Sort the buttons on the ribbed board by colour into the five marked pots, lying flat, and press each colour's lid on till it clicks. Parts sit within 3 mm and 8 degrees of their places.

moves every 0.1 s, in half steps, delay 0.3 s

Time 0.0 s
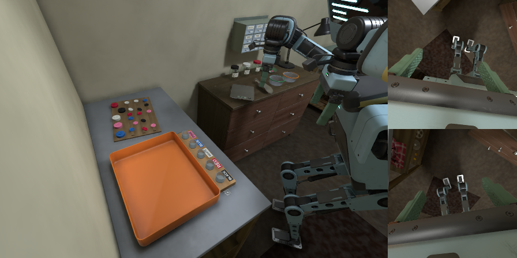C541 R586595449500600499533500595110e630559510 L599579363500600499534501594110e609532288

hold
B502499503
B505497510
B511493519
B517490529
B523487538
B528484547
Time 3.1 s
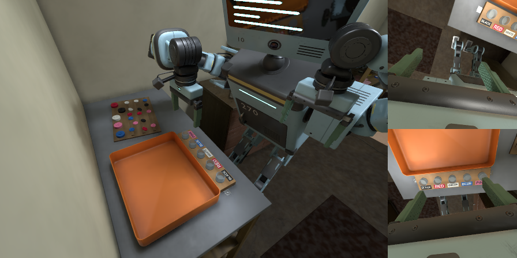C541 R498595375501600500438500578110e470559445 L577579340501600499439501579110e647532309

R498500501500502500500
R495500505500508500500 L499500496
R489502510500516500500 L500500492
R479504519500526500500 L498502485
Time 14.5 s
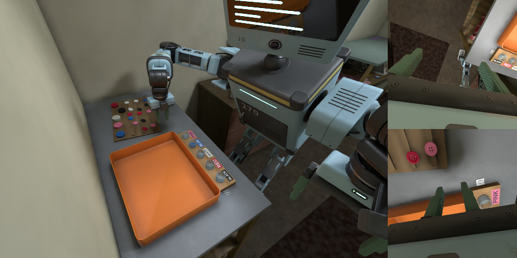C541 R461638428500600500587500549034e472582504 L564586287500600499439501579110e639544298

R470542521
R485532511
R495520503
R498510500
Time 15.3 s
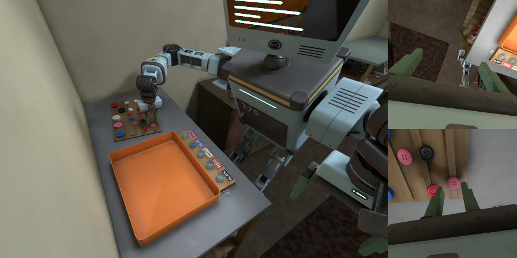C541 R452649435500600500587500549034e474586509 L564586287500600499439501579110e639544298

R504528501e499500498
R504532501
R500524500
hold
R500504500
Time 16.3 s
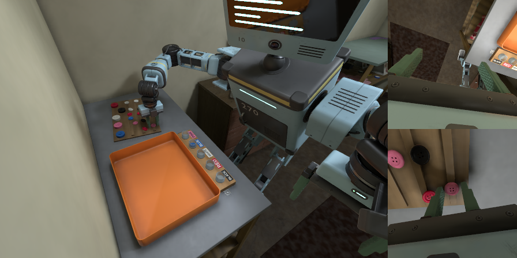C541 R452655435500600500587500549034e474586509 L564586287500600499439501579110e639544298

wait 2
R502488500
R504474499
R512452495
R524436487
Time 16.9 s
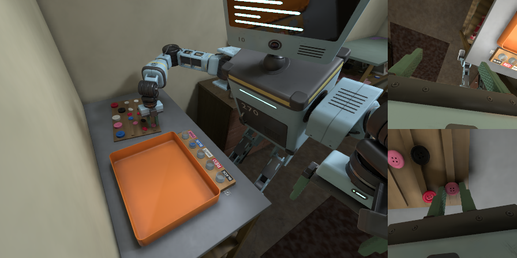C541 R453654435500600500587500549027e474586509 L564586287500600499439501579110e639544298

R546432474
R567442463
R583460457e483480469
R590478454e481482462
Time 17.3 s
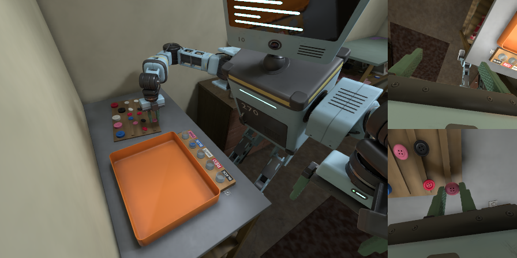C541 R458642432500600500587500549027e474584509 L564586287500600499439501579110e639544298

R592494453e476486449
R593502451e476488440
R588510454e477492435
R578516460e479496435
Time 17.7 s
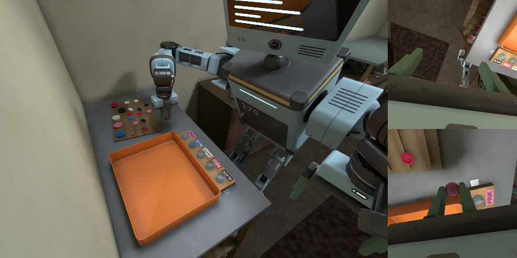C541 R477636423500600500587500549027e470580500 L564586287501600499439501579110e639544298

R561522470
R543524478498500500500
R524522487
R510518494
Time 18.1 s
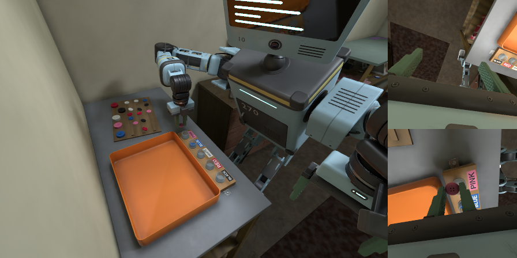C541 R494639414500600501587500549027e465579486 L564587287501600499439501579110e639544298

R503510497
hold
hold
R500500502
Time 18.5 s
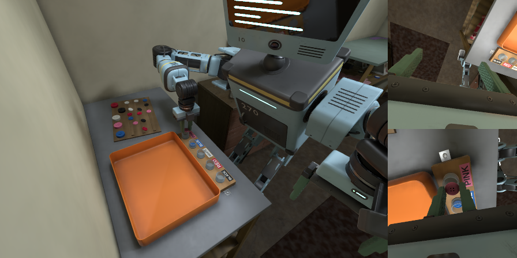C541 R497643413500600500587500549027e464581483 L564586287500600499439501579110e639544298

R500502502
R498508500
R496512499
R496514499
R496512499500500500510
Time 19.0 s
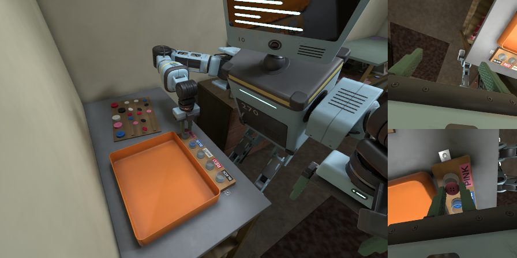C541 R497644413500600500587500549027e464581483 L564586287500600499439501579110e639544298

hold
R500502500
hold
hold
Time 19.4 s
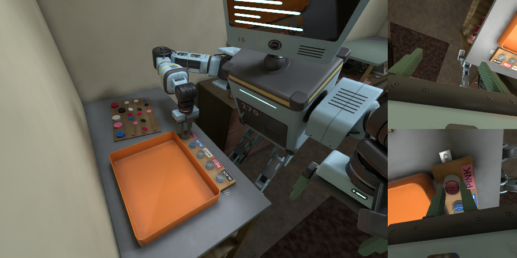C541 R496646412500600500587500549037e464582483 L564586287500600499439501579110e639544298

hold
hold
R497488503
R492476508
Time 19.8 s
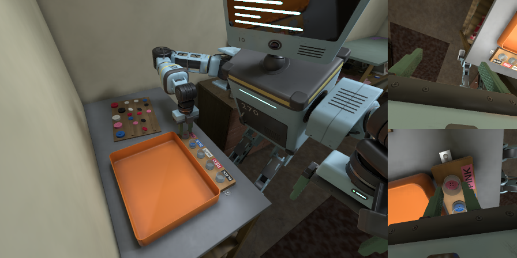C541 R496646413500600500587500549037e464582483 L564586287500600499439501579110e639544298

R475468525
R456464543
R440468561e528492587
R429478571e537498594
R426486574
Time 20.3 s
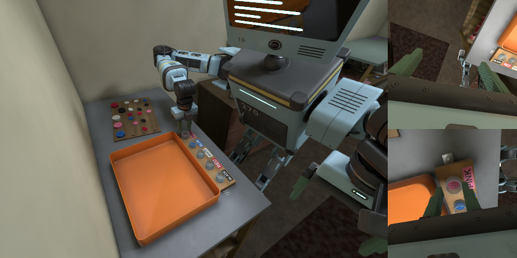C541 R493641416500600500587500549037e466581491 L564586287500600499439501579110e639544298

R426492574
R425498576502500500500
R425500576
R424502574
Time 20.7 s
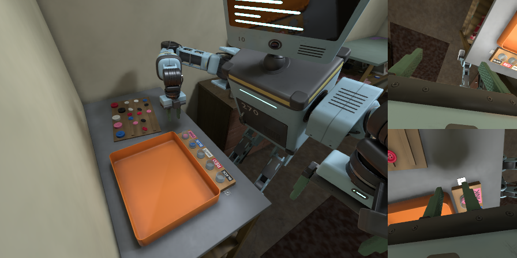C541 R477636431500600499587500549037e475582511 L564586287500600499439501579110e639544298

R424504576
R425510576
R428516573
R432524566
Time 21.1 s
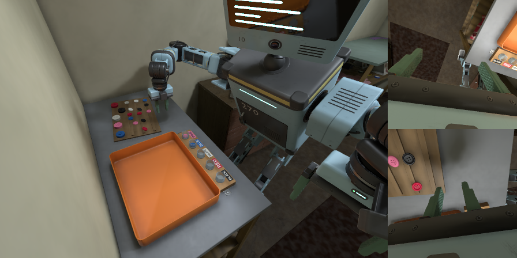C541 R459637449500600500587500549037e484585523 L564586287500600499439501579110e639544298

R440532557
R456538543
R472540528
R486532513
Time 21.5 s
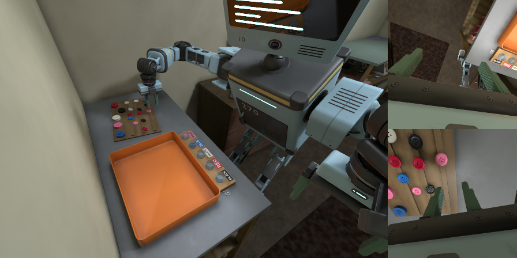C541 R446641462500600500587500549037e488586528 L564586287500600499439501579110e639544298

R495522505
R500512500
hold
hold
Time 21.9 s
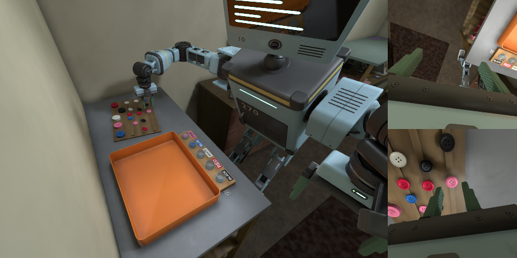C541 R440649468500600500587500549037e489587528 L564586287500600499439501579110e639544298

hold
hold
R498512500
R499524498
R498528500
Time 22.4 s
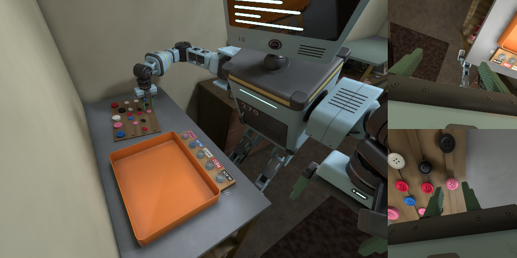C541 R440649467500600500587500549037e489587528 L564586287500600499439501579110e639544298

R498524500
hold
R500504500
hold
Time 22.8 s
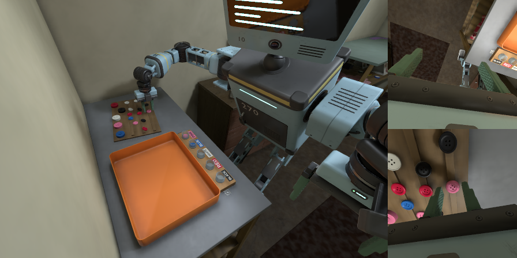C541 R440654467500600500587500549037e488588527 L564586287500600499439501579110e639544298

R500500500500500500485
hold
hold
hold
hold
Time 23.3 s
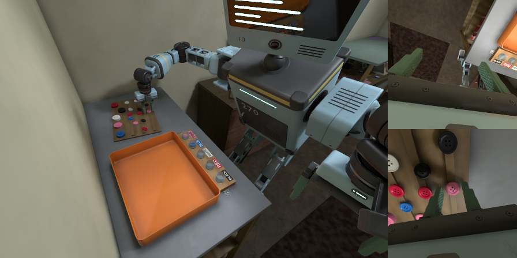C541 R440655467500600500587500549028e488588527 L564586287500600499439501579110e639544298

hold
R502488500
R505472497
R516452485
R528436472
R546438454
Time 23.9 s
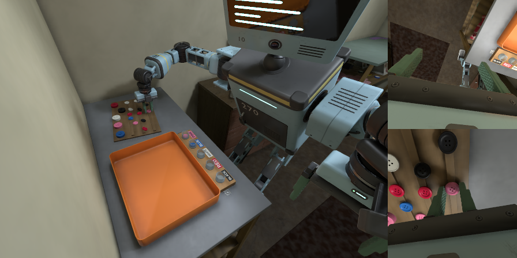C541 R440652467500600500587501549027e489587528 L564586287500600499439501579110e639544298

R563450437
R571466429
R576478424
R576488424
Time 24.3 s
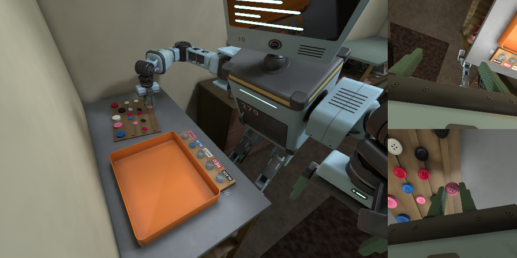C541 R448641459499600500587501549027e487586526 L564586287500600499439501579110e639544298

R576494424e460492453
R577500422e458490446
R577502422e455488433
R579506423
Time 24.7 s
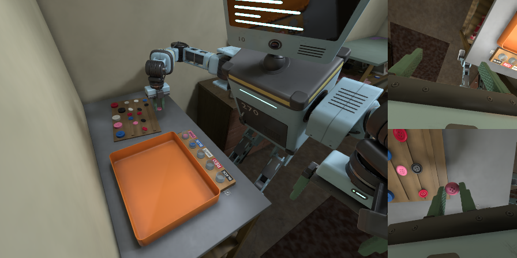C541 R467636441500600500587500549027e480585518 L564586287501600499439501579110e639544298

R576508424
R572512427
R566518434
R552526449
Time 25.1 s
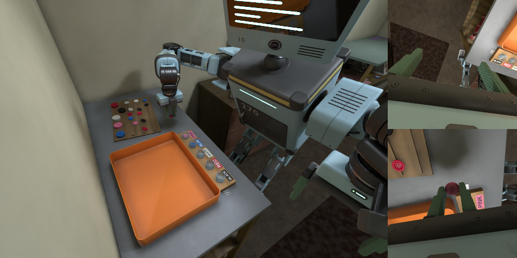C541 R482637427500600500587500549027e470583501 L564586287501600499439501579110e639544298

R538530464498500500500
R520526478
R509520490e498502485
hold
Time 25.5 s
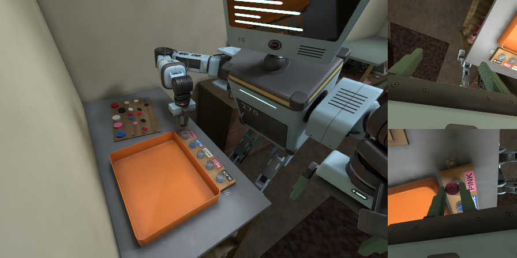C541 R494642414500600501587500549027e464585485 L564586287500600499439501579110e639544298

R500502500
hold
hold
R500504500
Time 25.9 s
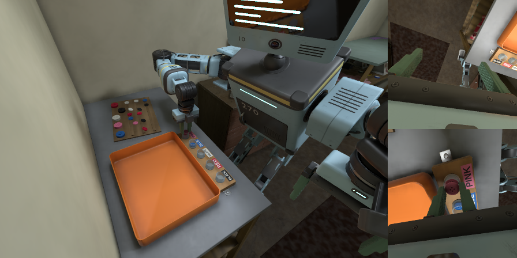C541 R496645412500600500587500549027e464586483 L564586287501600499439501579110e639544298

R498508500500500500510
R498508500
hold
hold
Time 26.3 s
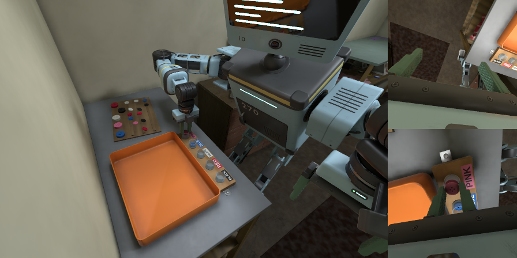C541 R496646412500600500587500549034e464586483 L564586287500600499439501579110e639544298

hold
hold
R497488503
R490474508
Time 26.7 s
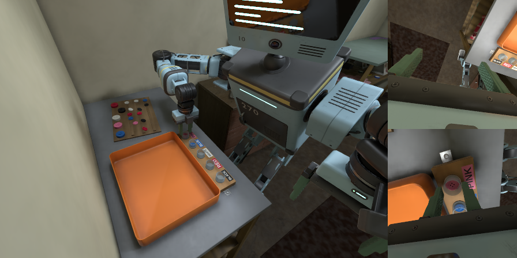C541 R496646412500600500587500549037e464586483 L564586287500600499439501579110e639544298

R468464523
R444464542
R426470556
R416478564
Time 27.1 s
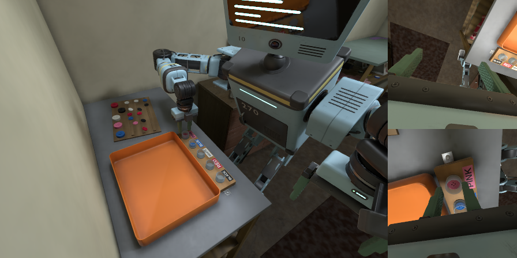C541 R493642415500600500587500549037e465584487 L564586287500600499439501579110e639544298

R412486565
R411494567
R409498566
R409498566
